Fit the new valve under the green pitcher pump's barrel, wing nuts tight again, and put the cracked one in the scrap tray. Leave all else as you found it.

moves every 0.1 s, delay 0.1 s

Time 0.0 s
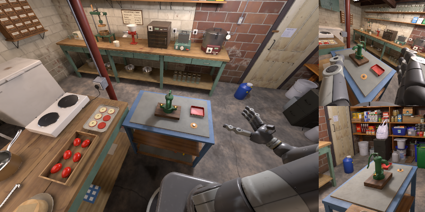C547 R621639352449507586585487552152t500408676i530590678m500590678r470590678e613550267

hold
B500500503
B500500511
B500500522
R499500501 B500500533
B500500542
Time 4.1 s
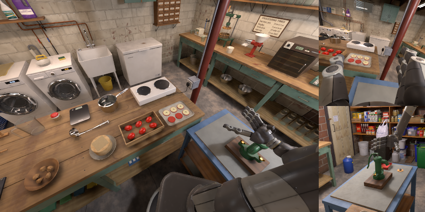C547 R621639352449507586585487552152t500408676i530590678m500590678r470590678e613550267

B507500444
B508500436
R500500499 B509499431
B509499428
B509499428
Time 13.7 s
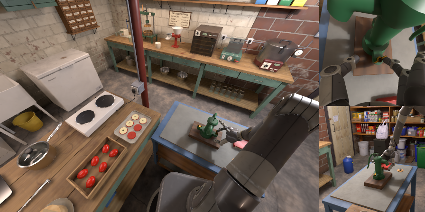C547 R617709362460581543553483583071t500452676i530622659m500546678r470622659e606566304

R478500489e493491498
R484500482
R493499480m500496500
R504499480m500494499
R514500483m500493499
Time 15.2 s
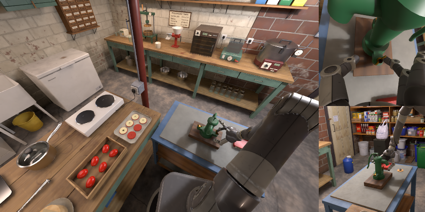C547 R618708362460581543553483583071t500452676i530622659m500546678r470622659e607566304

R478499488
R487500481
R496500479m500496499
R507500481m500494499
R515500485m500492499
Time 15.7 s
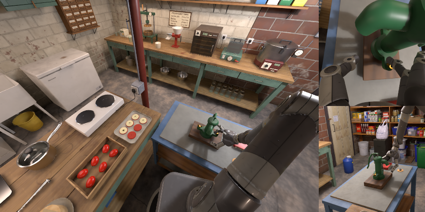C547 R611708354460581543553482583077t500452675i530622659m500552678r470622659e607562300

R522500492m500492499
R525501499m500492500
R523501508m500496500
R517500517
R506500521m500503501
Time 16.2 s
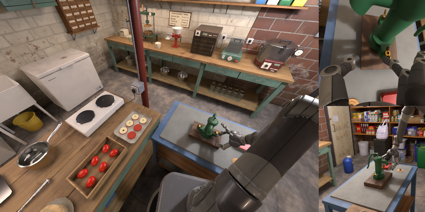C547 R622708355460581543553483583066t500452675i530622659m500541678r470622659e609565301

R496500521m500504500e493504513
R489499517m500504500
R484499512
R485500505
R490499501
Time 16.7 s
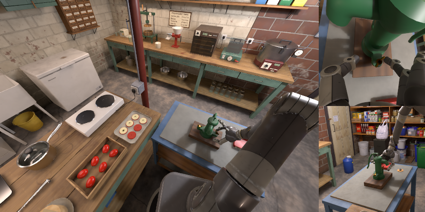C547 R617708363460581543553483583070t500452676i530622659m500545678r470622659e606566305

R494499499
R496500499
hold
R499500499
hold
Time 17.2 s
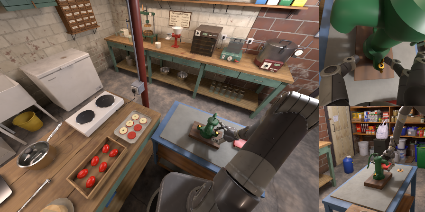C547 R615708363460581543553483583070t500452676i530622659m500546678r470622659e605565305

hold
hold
R505499501499501501500t500505500i500502498m500495500r500502498
R512499503497502502500
R518498504496504503500
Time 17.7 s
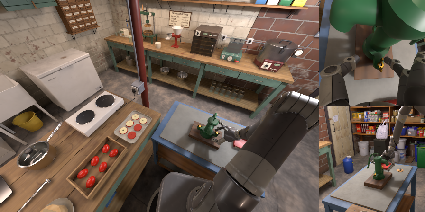C547 R617707363459581542555485582065t500455676i530622660m500543678r470622660e605566306

R521498505495505503500t500505500i500503497m500495500r500503497
R519498504496504502500t500505500m500495500
R514499503497503502500
R507499502498502501500t500505500m500495500
R502499500t500505500m500495500
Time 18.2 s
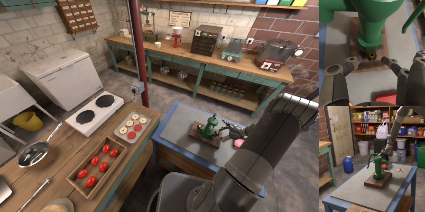C547 R626707365458582539561494579053t500460676i530621660m500537678r470621660e606569308

Rt500505500
Rt500505500m500495500
Rt500505500m500496500
Rt500505500m500496500
Rt500505500m500496500
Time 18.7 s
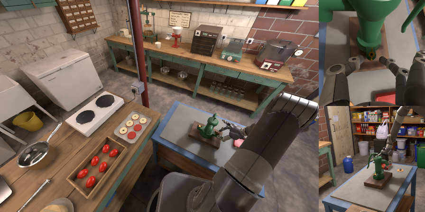C547 R626707365459582539561493579040t500467676i530621660m500530678r470621660e606569308

Rt500505500m500496500
Rt500504500m500496500
Rt500504500m500496500
Rt500504500m500496500
Rt500504500m500496500
